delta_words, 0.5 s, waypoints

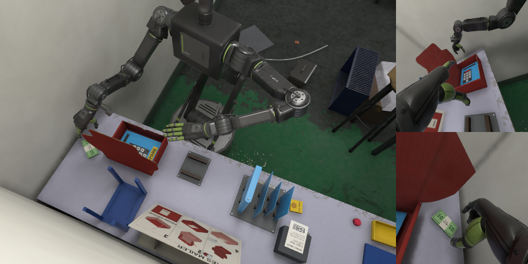R -517 1161 598, -13 99 -9, -69 -15 -71, 48, tips 15 4 124, 15 89 125, 6 43 75, -10 41 66, -21 39 60. L -39 1084 538, -27 96 4, 96 27 -12, 96, tips 15 -21 124, 27 -143 97, 4 -155 101, -18 -145 98, -39 -123 85. Base. Camera 1280, 1 89 46, 100 -1 0

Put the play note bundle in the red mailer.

R left 31 down 13 near 21 cw 16 tipright 11t500500500i500500500m500500500r500500500l500500500 L right 0i500500500m500498497r500500500l500500499 B500500500
